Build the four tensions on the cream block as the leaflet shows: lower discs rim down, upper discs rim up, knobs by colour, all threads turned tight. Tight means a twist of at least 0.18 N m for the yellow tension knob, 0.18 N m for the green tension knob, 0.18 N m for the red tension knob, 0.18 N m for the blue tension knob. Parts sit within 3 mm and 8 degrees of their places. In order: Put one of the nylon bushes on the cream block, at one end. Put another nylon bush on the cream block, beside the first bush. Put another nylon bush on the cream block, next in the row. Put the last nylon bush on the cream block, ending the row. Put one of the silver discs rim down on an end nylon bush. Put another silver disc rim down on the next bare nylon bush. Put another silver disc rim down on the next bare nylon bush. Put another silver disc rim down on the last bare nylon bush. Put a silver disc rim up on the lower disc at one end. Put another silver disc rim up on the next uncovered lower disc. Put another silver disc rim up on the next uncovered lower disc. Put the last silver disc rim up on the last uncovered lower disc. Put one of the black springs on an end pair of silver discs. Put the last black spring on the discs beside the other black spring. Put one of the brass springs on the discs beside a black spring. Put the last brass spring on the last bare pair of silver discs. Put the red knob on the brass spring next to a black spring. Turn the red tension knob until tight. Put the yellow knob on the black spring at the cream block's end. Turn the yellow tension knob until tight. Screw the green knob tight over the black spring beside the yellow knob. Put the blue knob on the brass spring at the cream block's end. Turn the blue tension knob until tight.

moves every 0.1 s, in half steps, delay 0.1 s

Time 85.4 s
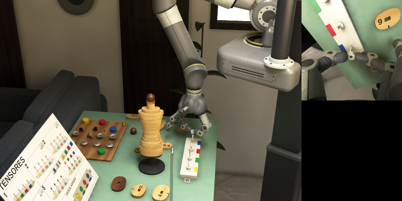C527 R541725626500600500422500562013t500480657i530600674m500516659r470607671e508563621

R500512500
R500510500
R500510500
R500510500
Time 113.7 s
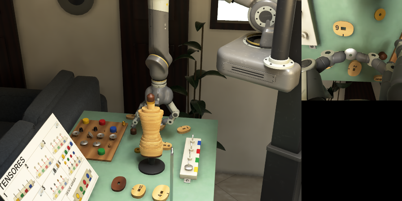C527 R510720636500600500401500515020t500475658i530604672m500519660r470603672e517552634

R584506443500500500500
R575504433500510500500
R563504425500522500500
R547504428500530500500
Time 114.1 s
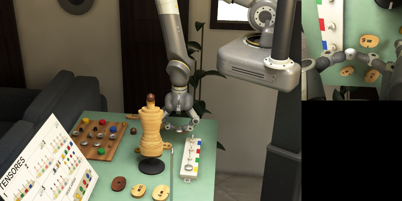C527 R529721623500600500401500515020t500475658i530604672m500519660r470603672e516555635

R529502436500532500500
R518500445500534500500
R511500453498536499500
R505502457498536499500
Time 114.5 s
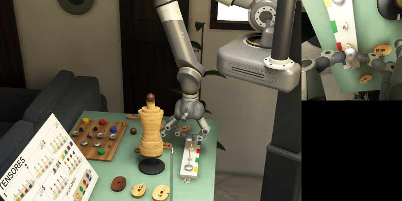C527 R536722609500600501408499539020t500475658i530604672m500519660r470603672e512559631

R502502460500534500500
R498504463500532500500
R497508467500530500500
R496512475498526499500
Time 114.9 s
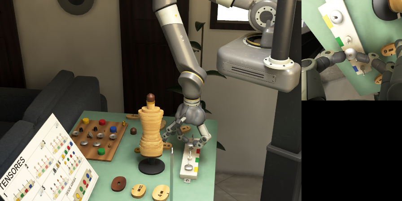C527 R537722600500600501422500563020t500475658i530604672m500519660r470603672e510563629

R497514484497518501500
R499512491499510502500
hold
hold
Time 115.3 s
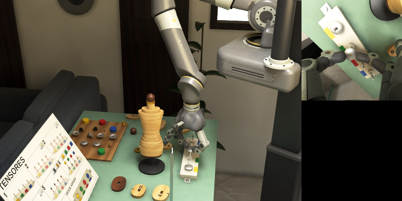C527 R536725596500600500432500574020t500475658i530604672m500519660r470603672e509567630

hold
hold
R500502500
R499506502
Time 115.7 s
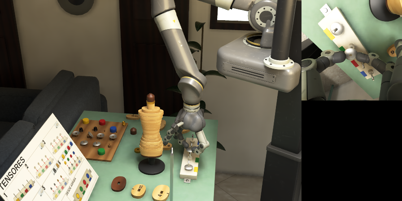C527 R536725596500600500432500574020t500475658i530604672m500519660r470603672e509568630

R499510502501500498500
R500510500
R500510500
R500510500
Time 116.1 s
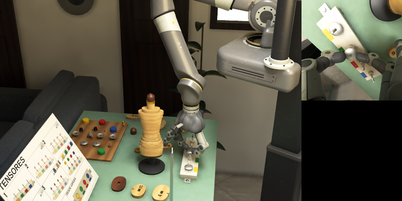C527 R536727596500600500432500573020t500475658i530604672m500519660r470603672e508569629

R499510502
R500510500
R500510500
R502512501
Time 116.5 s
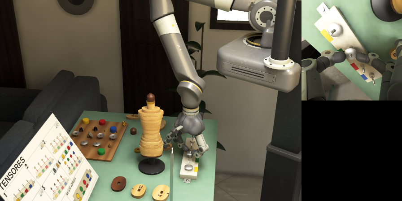C527 R536729596501600500432500573020t500475658i530604672m500519660r470603672e508572629

R502510501
R500510500
R500510500
R500510500
